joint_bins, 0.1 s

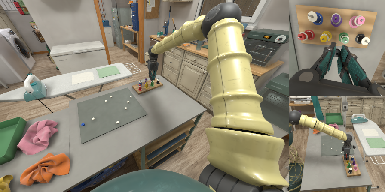R joints 129 28 17 76 -35 -60 12, 881 -407 136, 0 1 -100, -5 -100 -1, 15. Torso joints 569. Base. Camera 129 -32 626, 71 -28 -65, -37 -93 0

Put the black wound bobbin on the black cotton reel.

124 130 128 117 130 123 120 1 128 128 128 128
